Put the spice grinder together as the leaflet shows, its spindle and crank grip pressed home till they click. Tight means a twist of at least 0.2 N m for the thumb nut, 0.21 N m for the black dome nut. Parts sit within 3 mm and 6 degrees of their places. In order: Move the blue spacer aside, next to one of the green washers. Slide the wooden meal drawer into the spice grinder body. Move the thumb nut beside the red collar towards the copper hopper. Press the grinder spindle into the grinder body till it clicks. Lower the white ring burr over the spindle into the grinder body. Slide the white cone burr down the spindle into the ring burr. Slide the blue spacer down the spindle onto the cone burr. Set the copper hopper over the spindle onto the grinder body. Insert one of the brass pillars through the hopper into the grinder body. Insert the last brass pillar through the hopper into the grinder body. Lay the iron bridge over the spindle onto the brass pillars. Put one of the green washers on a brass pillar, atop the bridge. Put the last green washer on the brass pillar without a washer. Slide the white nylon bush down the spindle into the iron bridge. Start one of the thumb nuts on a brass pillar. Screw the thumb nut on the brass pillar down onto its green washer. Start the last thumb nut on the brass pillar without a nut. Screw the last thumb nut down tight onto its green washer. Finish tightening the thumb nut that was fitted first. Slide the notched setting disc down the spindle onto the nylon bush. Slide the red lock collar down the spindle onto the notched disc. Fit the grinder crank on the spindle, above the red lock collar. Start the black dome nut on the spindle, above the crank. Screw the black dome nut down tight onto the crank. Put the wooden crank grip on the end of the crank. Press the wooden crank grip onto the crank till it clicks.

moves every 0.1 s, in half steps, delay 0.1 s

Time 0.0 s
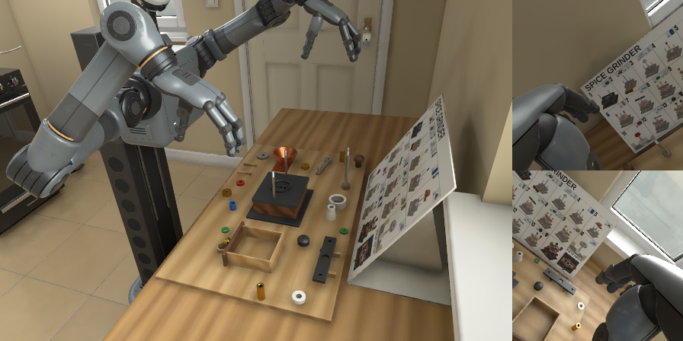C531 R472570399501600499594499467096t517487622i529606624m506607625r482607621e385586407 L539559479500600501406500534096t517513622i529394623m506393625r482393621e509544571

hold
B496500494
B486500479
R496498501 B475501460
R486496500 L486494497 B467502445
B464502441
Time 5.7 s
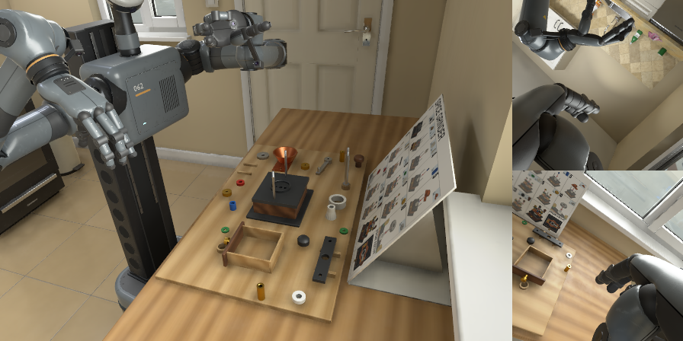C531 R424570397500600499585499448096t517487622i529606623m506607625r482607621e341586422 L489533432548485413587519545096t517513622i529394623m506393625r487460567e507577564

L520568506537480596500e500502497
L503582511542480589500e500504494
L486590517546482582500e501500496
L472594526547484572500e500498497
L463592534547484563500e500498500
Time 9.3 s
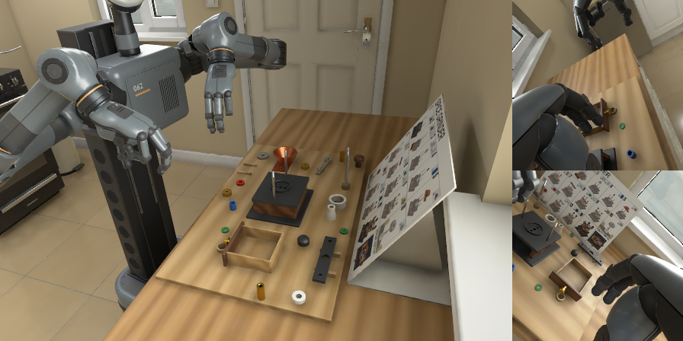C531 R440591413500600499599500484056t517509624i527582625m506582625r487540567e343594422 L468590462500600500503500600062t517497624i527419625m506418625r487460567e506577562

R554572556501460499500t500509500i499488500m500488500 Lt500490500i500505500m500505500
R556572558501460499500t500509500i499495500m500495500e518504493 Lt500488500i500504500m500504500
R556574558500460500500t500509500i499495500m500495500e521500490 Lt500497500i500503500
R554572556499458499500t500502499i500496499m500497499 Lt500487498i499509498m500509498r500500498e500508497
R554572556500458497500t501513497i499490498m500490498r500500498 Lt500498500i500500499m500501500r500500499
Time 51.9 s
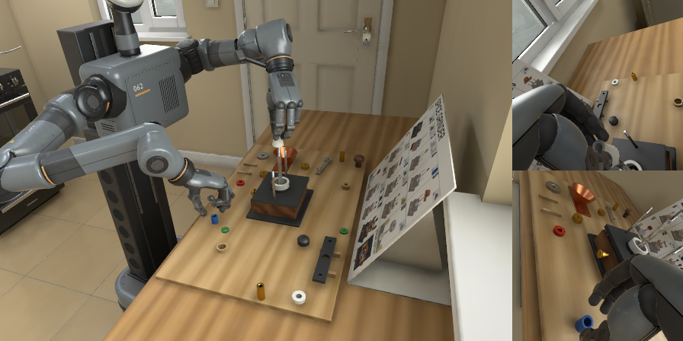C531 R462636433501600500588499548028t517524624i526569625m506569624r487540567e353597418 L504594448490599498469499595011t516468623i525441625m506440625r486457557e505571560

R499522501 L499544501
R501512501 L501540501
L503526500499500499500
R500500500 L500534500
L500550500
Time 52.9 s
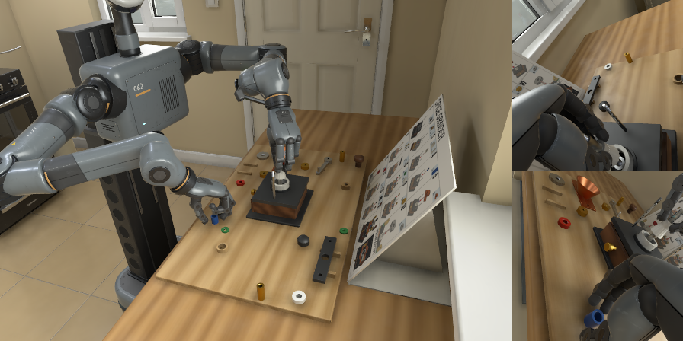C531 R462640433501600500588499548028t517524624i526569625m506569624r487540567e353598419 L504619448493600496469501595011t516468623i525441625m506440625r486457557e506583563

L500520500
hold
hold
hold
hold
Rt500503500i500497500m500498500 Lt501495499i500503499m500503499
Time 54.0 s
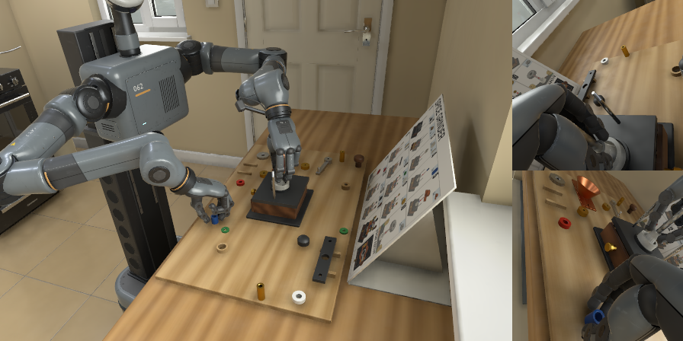C531 R462640433501600500588499548016t517530624i525563625m506564624r487540567e353598419 L504622448493600496469501595014t516470624i525439625m506438625r486457557e506584563

Rt500504500i499494500m500496500 L500420500t500505500i501493500m500493500r500501502
Rt500499500i499494500m500496500 L500400503500502500500t500510500i501488500m500489500r500501505
Rt500503499i500498499m500499500 L500394517501510499500t500515500i501485500m500486499r500503506e500448506
Rt501508498i500498498m500499499r500500498 L502404535501520499500t501517500i502484500m500484499r500502506
Rt501513496i500497498m500498498r500500497 L506452562500538497500t501518500i502483500m500483500r500501505
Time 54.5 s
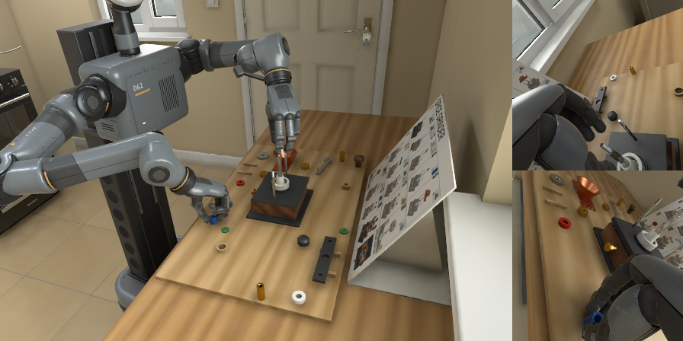C531 R462640433501600500588499548010t517532624i524558625m506561625r487540566e353597419 L504596451493600497476501597047t516485624i526422625m506422625r487460563e507572564

R501496501m500497498r500500497 L510506586500554497500t500518500i502483500m500483500
R503478500i500494498m500495498r500500497 L512546593500558497500t500516500i501485500m500485500r500500502
R504456501t501508498r500500497 L512564590500556497500t500509499i501491499
R511432503r500500497 L509572588500554497500
R521416507r500500497 L508574586501552496500
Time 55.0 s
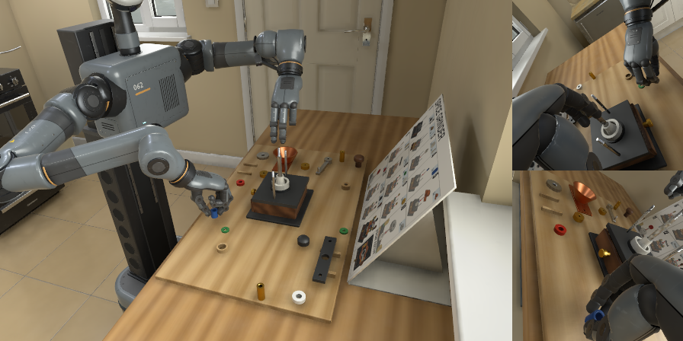C531 R463631433501600500588499548008t517534623i524557624m506561624r487540561e354595418 L507606475496600498525502597087t517505623i528402625m506401625r487460566e508581584

R537412511 L509576585503552497500
R551416517t501506498i500497499m500497499r500501497 L510576586501554499500e490524550
R564426521 L510576586501554499500e489524545
R571434525 L510572583501552496500e488526541
R575438526r500501499 L508562572500544497500e489520531
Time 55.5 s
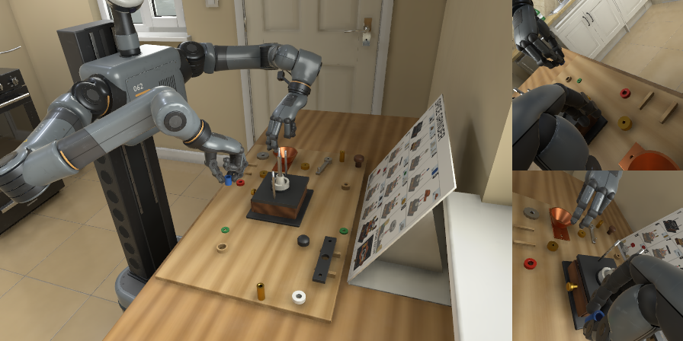C531 R477610438501600500588499548009t517534623i524557624m506561624r487541557e374593414 L510625497500600499568501574087t517505623i528401625m506401625r487460566e505588598

R578442526 L505548555501534499500
R578442526 L502528530503518500500
R577444525t501507498m500496498 L501510510
R575446526t501508498i500496499
R571454525t501509498m500495498
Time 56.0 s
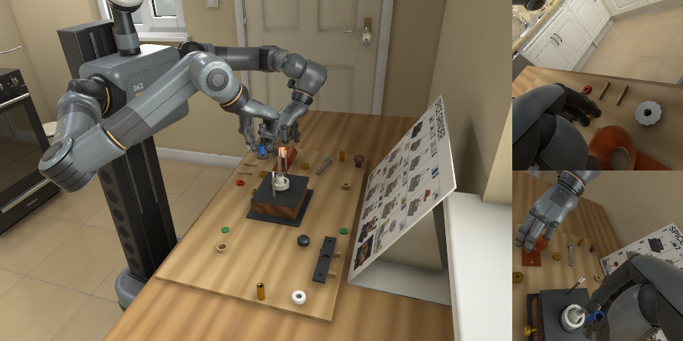C531 R498595445500600500588499548008t517534623i524557624m506561624r487542557e400588417 L511631505500600500578500562087t517505623i528401625m506401625r487460566e504590601

R548488517
R523522508
R504524501t501509497
Rt501506498i500497499m500497499
R500500500
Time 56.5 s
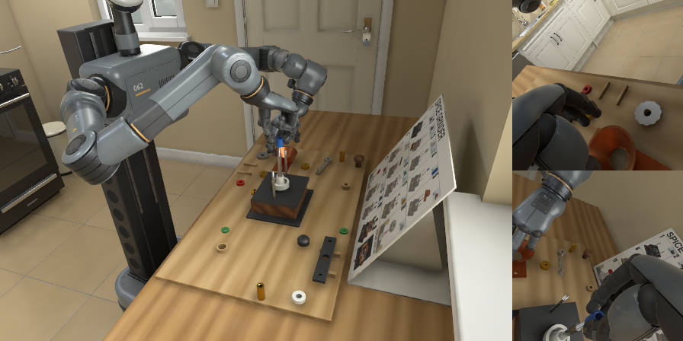C531 R505595447501600500588499548008t517534623i524558625m506561624r487542557e406588419 L510631505500600500578500562087t517505623i528401625m506401625r487460566e504590600

R501500501
hold
hold
R497504500504500496500 L500512500500502500500
R494510503507500493500 L501524501
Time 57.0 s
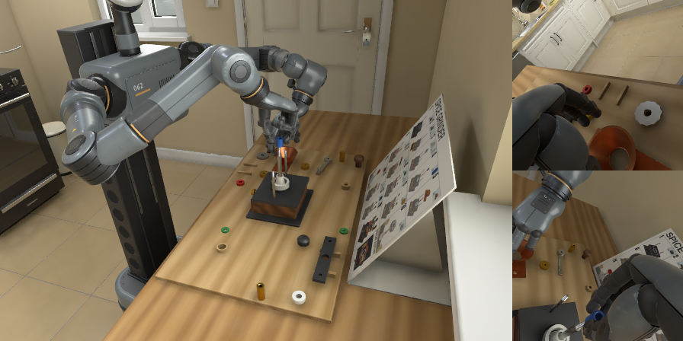C531 R505596448502600501588497548008t517534623i524558625m506561624r486542557e405589419 L511632505500600500579500562087t517505623i528401625m506401625r487460566e504591600

R496528501506500494500 L501528501
R499542501 L501522499
R500538500 L501512499
R500526500 L500504500
R499530501
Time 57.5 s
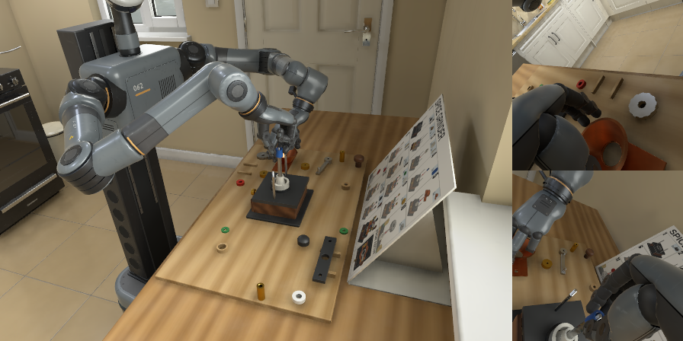C531 R504603448505600504588494548008t517534623i524558625m506561624r486542557e402593418 L511637505500600500579500562087t517505623i528401625m506401625r487460566e503593600

R499546501
R500554500
R500554500
R500538500
R499518501
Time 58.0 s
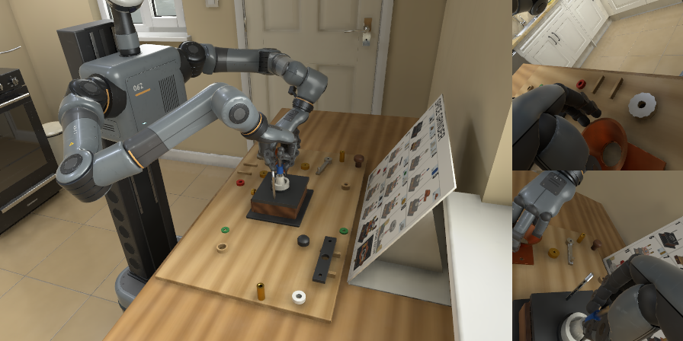C531 R505616448505600504588494548009t517534623i524558625m506561624r486542557e399599419 L511637505500600500579500562087t517505623i528401625m506401625r487460566e503593600

R499506501
hold
hold
Rt500504499i500498499 Lt500495500i500504500m500502499
R500498500t500501500i500499500m500499500 Lt500493500i499506500m500504499
R500496500t500499500i500501500m500501500 Lt500493500i499506500m500505500
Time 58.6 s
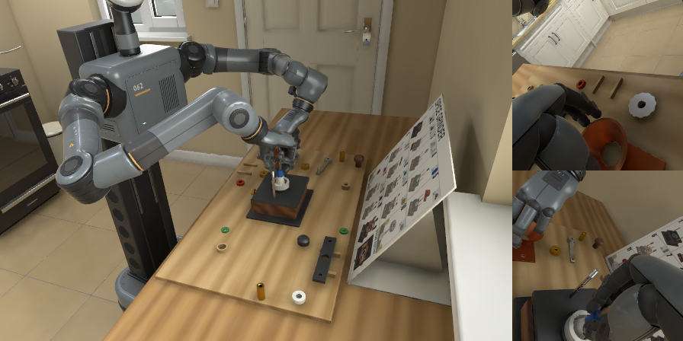C531 R504617448505600504588494548009t517533623i524558625m506561624r486542557e399600419 L511637505500600500579500562080t517501623i528405625m506403624r487460566e503593600

R500492500t500499500i500501500m500502500 Lt500493500i499506500m500506500
R500474500t500498500i500502500m500502500e504482496 Lt500493500i499506500m500506500
R500452500t500498500i500503500m500502500 Lt500493500i500501500m500505500
R500426500t500495500i501507500m500505500r500499501 Lt500497500i500501500m500501500
R500408497i501507500m500504500r500499505 L500494500t500493500i500504500m500502500
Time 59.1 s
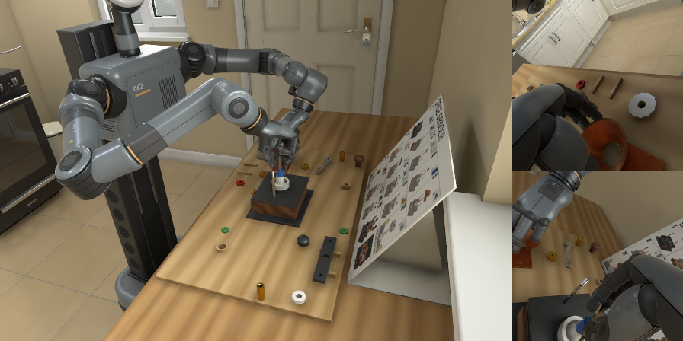C531 R504610448505600504588494548015t517531623i525561625m506564624r487542557e400597418 L511637505500600500579500562069t517495623i528409624m506409624r487460566e503593600

R498402487500502500500t500496500r500498506 L500476500t500488500i499507500m500505500r500500497
R496414473500506500500r500499506 L499450499t501484500i499508501m500507500
R490458445500512500500i500501500r500499505 L497420497t501485500r500500497
R484508419499516501500 L497398489t501484500i499509501m500508500r500500497e508460489
R481542408500518503500r500500502 L496392473t501485500r500500497e513456470
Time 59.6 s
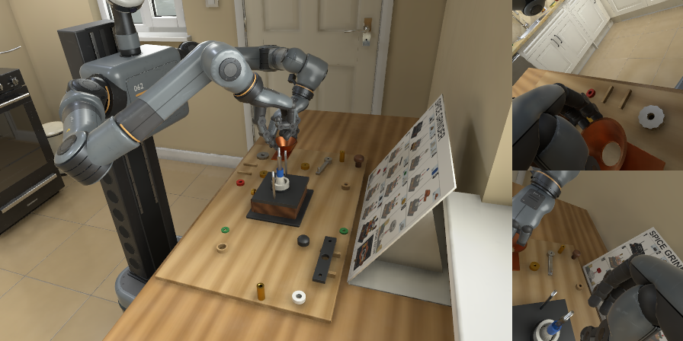C531 R503591440505600503590494542024t517526623i525567625m506568624r487540565e403587417 L511625505500600500579500562067t517494623i528410625m506409625r487460563e504590600

R482552407499518501500 L494396458i499509500r500500497
R484554411499518501500 L493408439
R485552412499518501500 L492420425m500507499r500499497
R484552411499516501500 L489434411
R484554411499516501500 L489444402
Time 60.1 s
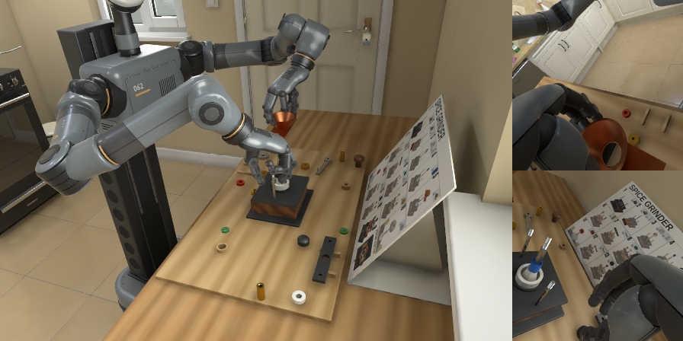C531 R498606413503600502597496526024t517526623i525567625m506568624r487540566e392592415 L509598487500600501579500562067t516495624i527411625m506410625r487459558e508578579

R484552411499518501500 L488452398r500499499e491464398
R482552412499518501500 L488454398e481462400
R482552412499518501500 L487454400e471458398
R482552412497518500500 L487458400
R484552414497518500500 L491476404
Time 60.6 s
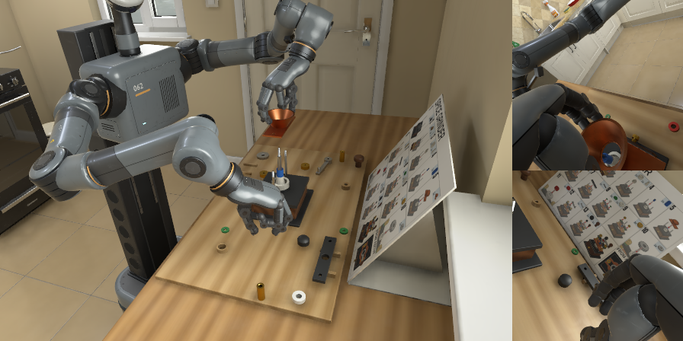C531 R494621389503600501600497509024t517526623i525567625m506568624r487540566e388595415 L506586460500600501579499562067t516495624i527411625m506410625r487458557e502568550

R484550417499516501500 L491504415
R487542431499514501500e510502501 L495540451
R491530449497512500500e506498500 L501568484
R496514473 L506574503497498500500
L503560506
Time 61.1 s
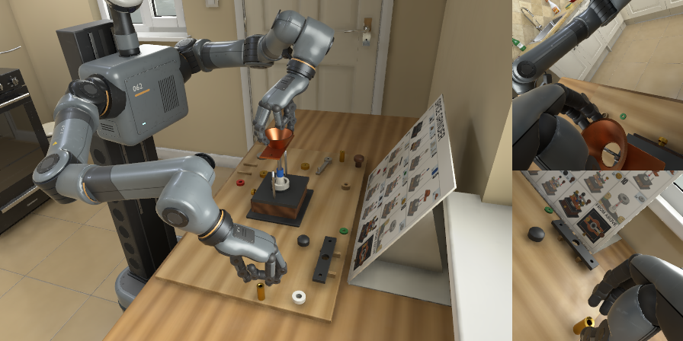C531 R491631372502600500600498498024t517526623i525567625m506568624r487540566e390596415 L504595448500600501579499562067t516495624i527411625m506411625r487458557e496568539

R501498501499500501500 L500532503
R497500500 L497510500
R497500500
hold
Lt502484499r500499499
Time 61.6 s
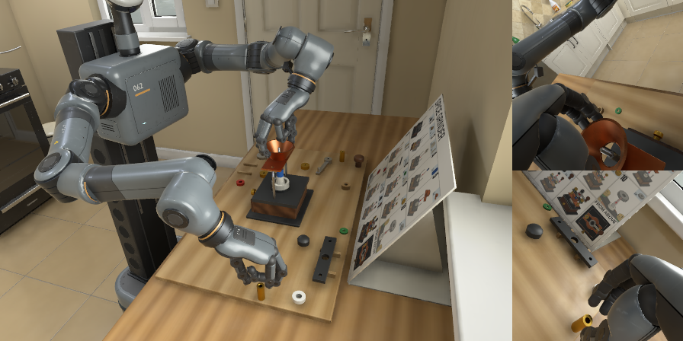C531 R491631372501600500600499498024t517526623i525567625m506568624r487540566e390596415 L504602448500600500578500562067t516495624i527411625m506411625r487458557e498574542

hold
R501498501
L501496501
hold
hold
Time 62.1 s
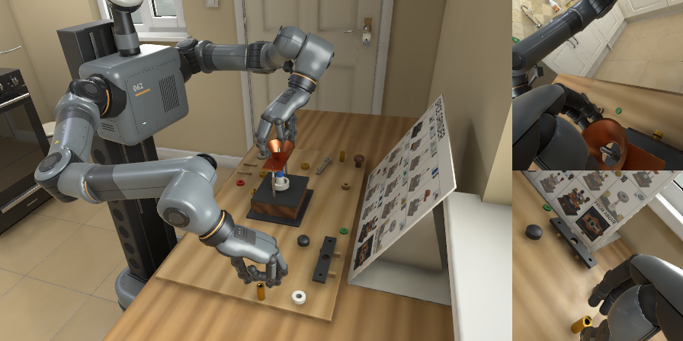C531 R491630372501600500600499498024t517526623i525567625m506568624r487540566e391596416 L505601448500600500578500562067t517494623i527411625m506410625r486457556e498574542

hold
R500512503 L499500501503502500500
R499526504 L500504503504504501500
R499528501 L499506501
R500522500 L500506500
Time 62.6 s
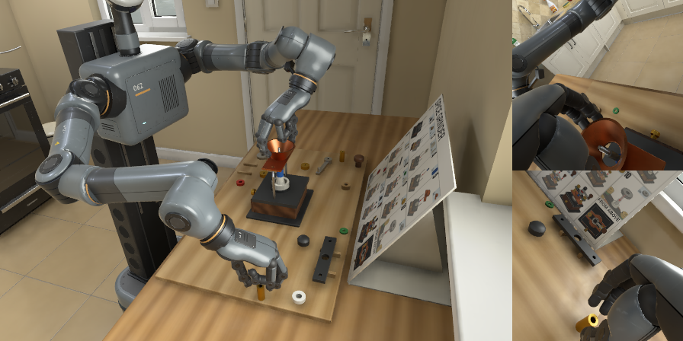C531 R491634372501600500600499498024t517526623i525567625m506568624r487540566e390597416 L505602448499600502579499561067t517494623i527411625m506410624r486457556e497573540

R499512501 L500508500
R499504501 L499514501
L499532501
L501550501e507518507
L501560501
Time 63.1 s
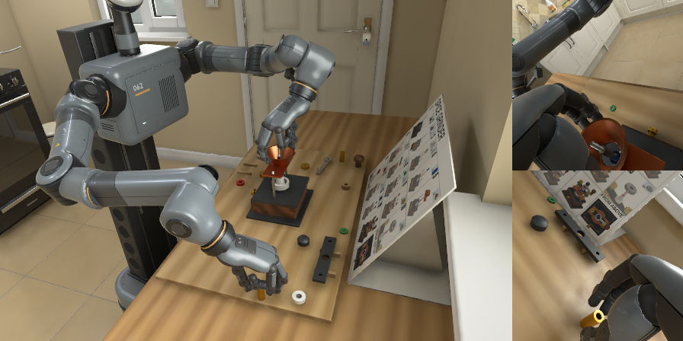C531 R491636373501600500600499498024t517526623i525567625m506568624r487540566e390598416 L505610448499600502579499561066t517494623i527411625m506411624r486457556e498577541

L500558500
L499540499
L499518501
L499504501
hold
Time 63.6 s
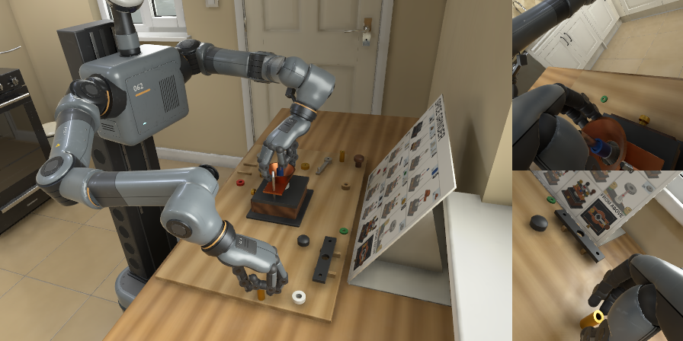C531 R491636373501600500600499498024t517526623i525567625m506568624r487540566e390598416 L505619448499600502579499561066t517494623i527411625m506411624r486457556e499581543

hold
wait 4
Rt500505500i500495500m500495500 Lt500492500i500504500m500503500
Lt501500500i500501500m500501500
Ri500495500m500495500 L499496499t500501500i500499500m500499500
Rt500504500i500495500m500495500 L497492500t500501500i500498500m500498500
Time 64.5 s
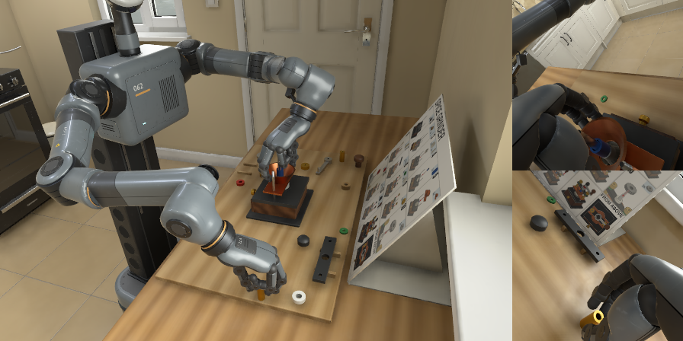C531 R491636373501600500600499498015t517531623i525563625m506563625r487540566e390598416 L505619448499600502579499561069t517496623i527410625m506410625r486457556e499581542

Rt500504500i500495500m500495500 L499474501t500501500i500498500m500497500
Rt500504500i499495500m500495500 L501450501t500502500i500497500m500497500
Rt500504500i499494500m500497500 L503424503t500509500i501492500m500492500r500501504
Rt500501499i500499499m500499499 L507410510500496500500t500509500r500501505
Rt500505498i500498498m500498498 L524414530500486500500m500496500r500501505
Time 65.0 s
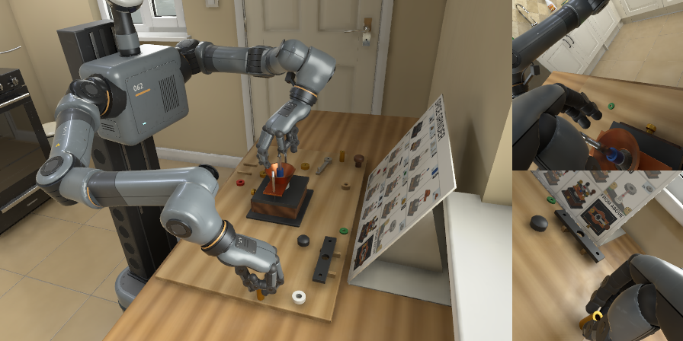C531 R491636373501600500600499498008t517533624i524557625m506558625r487540566e390598416 L505604449499600502579499562085t517504623i528402625m506402625r487458559e498574542

R499496501t501510497i500497498m500496498r500500497 L544434549500476500500m500499500r500501505e526472551
R501476504t501508498 L561476566500468500500r500501505e534496579
R503452506r500500497 L568516573500466500500r500501504e535516590
R506426517r500500497 L570542574500466500500e529526593
R507414532r500500497 L567548572500466500500
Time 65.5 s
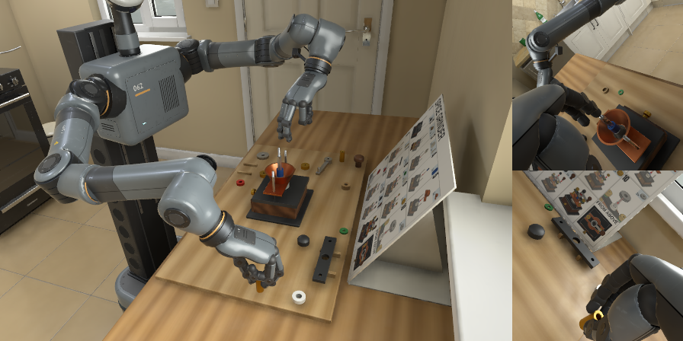C531 R492627374501600500600499498007t517535623i524558624m506558625r487540562e390595415 L521600465500600501559499581088t517506623i528401625m506401625r487460566e506574562

R510416552r500500497 L564550572500466500500
R515428571 L563550570499466499500
R518442585r500501498 L564552572499466499500
R519454592t501508498i500496499r500501498 L566552570500466500500
R519462595i500495499m500495498r500501498e501488499 L566550570500466500500e493512569
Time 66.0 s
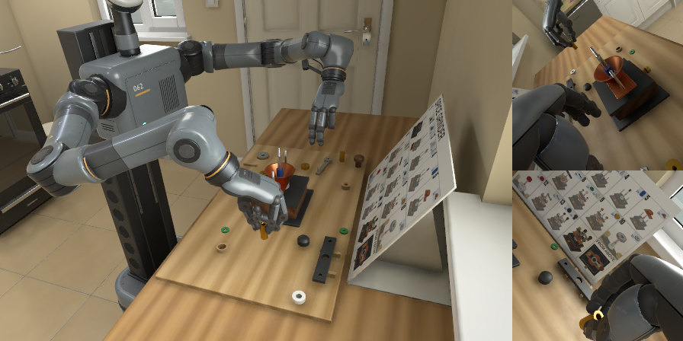C531 R495609393502600499600498498006t517535623i524558624m506558625r487541559e389591414 L538614484500600501530500595088t517506623i528401625m506401625r487460566e508582583

R520464596t501509498r500501498 L564550569500466500500e492508562
R520462596t501509497 L561552566499468499500e490512555
R520462596r500501499 L556554560499472499500e489512548
R520460596 L536554541500482500500e493518527
R520462596 L516550518501490499500e496518513
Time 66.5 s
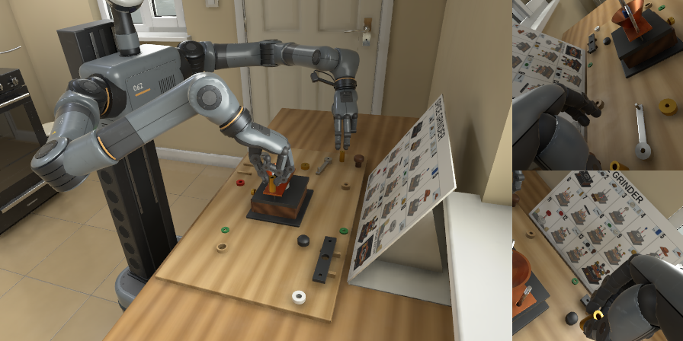C531 R500600417501600499600498498006t517535623i524557625m506558625r486542557e392588415 L553626500500600500505500600088t517506623i528401625m506401625r487460566e506584596

R519462595 L503530503
R518462593 L500510500
R519460595
R520462596
R522464597
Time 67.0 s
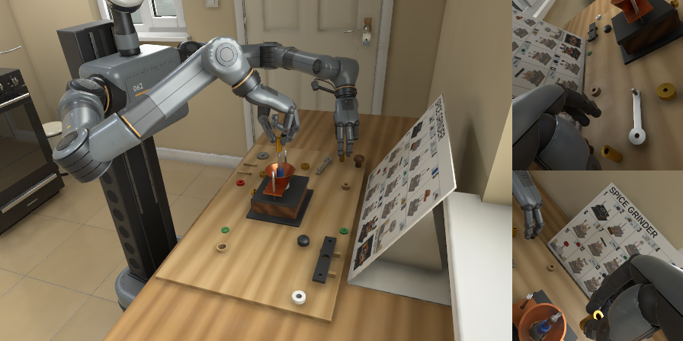C531 R506589445501600500600498498006t517535623i524557625m506558625r486542556e406584418 L554632501500600500502500600088t517506623i528401625m506401625r487460566e505587597

R519476592
R513520569
R506562540
R502574516
R500560503t500505499i500497499m500496499
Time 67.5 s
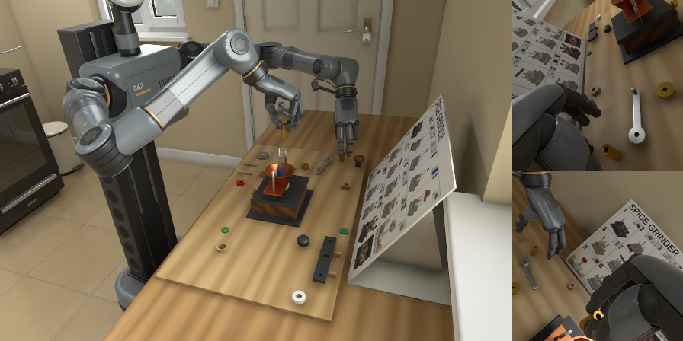C531 R509596461501600499600499498006t517535623i524557625m506558625r486542556e412588422 L554632501500600500502500600088t517506623i528401625m506401625r487460566e505587597

R500532500
R499510501m500496498
hold
hold
Rt501507498
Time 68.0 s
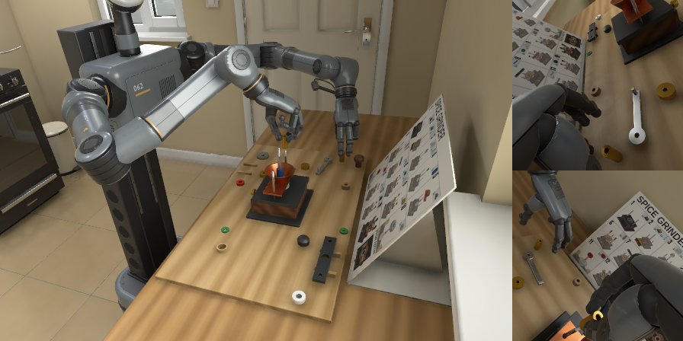C531 R509601461502600500600498498007t517534624i524557625m506558624r486542556e411590421 L554632501500600500502500600088t517506623i528401625m506401625r487460566e505587597

hold
R500500497
Rt501507498
hold
hold
R499500501501500499500 L500514497t500492500i499506500m500505500
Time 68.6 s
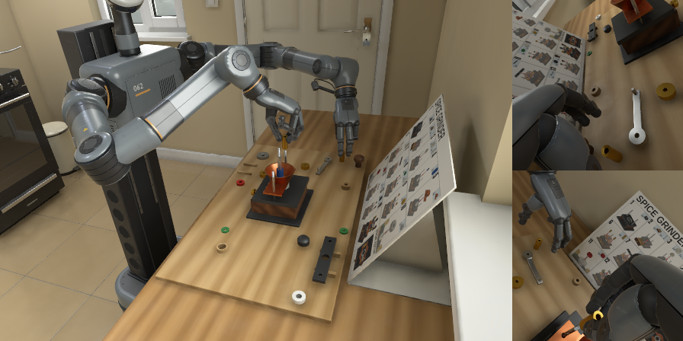C531 R509601460502600500600498498006t517534623i524557625m506558624r486542556e411590421 L554632501500600500502500600088t517506623i528401625m506401625r487460566e505587597

R499502501 L501528496499502501500t500487500i499512500m500511500
R500504500501500499500 L500530497t500487500i499512500m500512500
R500506500 L501524499t500487500i499512500m500512500
R499510501 Lt500486500i499512500m500512500
R499516501 L499504501t500487500i499512500m500512500
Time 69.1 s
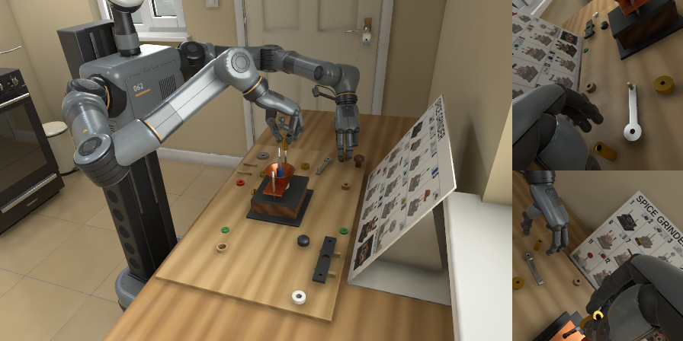C531 R509602460502600501600498498006t517534623i524557625m506558624r486542556e410591421 L554638500500600500503500600056t517489623i527417625m506416625r487460566e505589596

R500530500e491508497 Lt500490500i499512500m500512500
R500548500 Lt500492500i500505500m500511500
R500556500 Lt500499500i499506500m500505500
R499554501 Lt500498500m500503500
R499538501 Lt500501500i500501500
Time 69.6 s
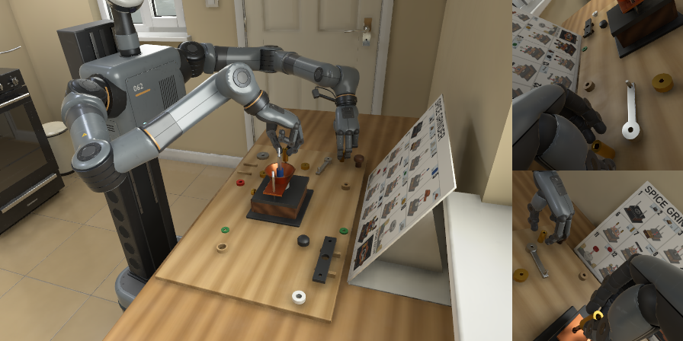C531 R509611460502600501600498498006t517534623i524557625m506558624r486542556e408595421 L554638500500600500503500600029t517476623i526429625m506431625r487460566e505589596

R499520501 Lt500495499i500502499m500504499r500500499
Lt499500500i500501500m500501500r500500501
Lt500497500i500503500m500502500r500501500
R500500500 Lt500500501i500500501m500499500r500500501
Lt500499500
Rt501506499m500497499 Lt500498500i500503500m500503500
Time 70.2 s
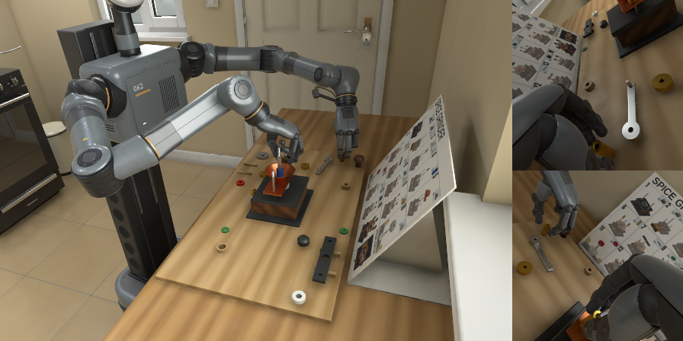C531 R509617460502600501600498498006t517535623i524557625m506558624r486542556e406597421 L554638500500600500503500600024t517474624i525433625m506433624r487460567e505589596

Rt500502500i500499500m500499500 Lt500495500i499507499m500505500
R500498500t500499500i500501500m500501500 Li499507499
R500496500i500501500m500501500 Lt500496500i499506500m500505500
R500492500t500498500i500502500m500502500 Lt500495500i500504500m500505500
R500476500t500498500i500503500m500503500 Li500505500m500505500
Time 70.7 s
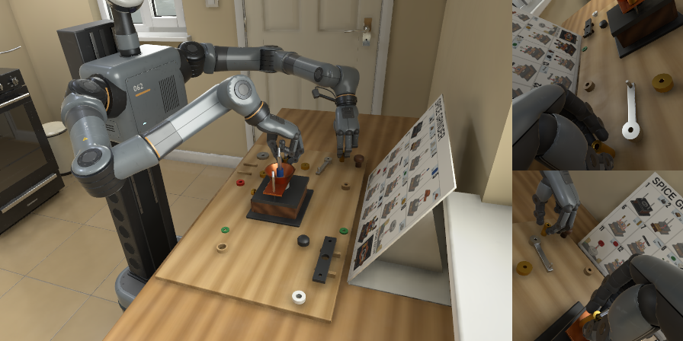C531 R509616460502600501600498498010t517533624i525559625m506560625r486542556e407597421 L554638500500600500503500600012t517469624i525441625m506439625r487460567e505589596

R499456499t500495500i501507500m500506500r500499502 Lt500495500i500505500m500505500
R500430497t500489500i501512500m500510500r500499505 Lt500499500i500502500m500501500
R501412490500502500500t500489500i501512500m500511500r500499505 Lt500495498i500501499m500502498r500500499
R503410469500504500500r500499506 Lt501491497i500503498m500503498r500500497
R504428442500506500500r500499505 L500496500t501488496i500504498m500505497
